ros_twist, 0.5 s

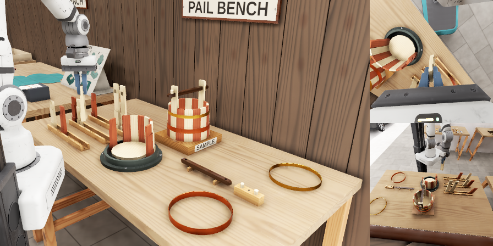R 366 -163 251, 0 0 -100, 2 100 0, 9. Base. Camera -790 -354 547, 93 -14 -35, -15 -99 1

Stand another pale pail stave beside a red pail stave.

twist: {linear: {x: -0.051, y: -0.137, z: -0.149}, angular: {x: 0.00, y: 0.00, z: -0.28}}
gripper: {position: 0.000}
cmd_vel: {linear: {x: 0.000, y: 0.000}, angular: {z: 0.000}}
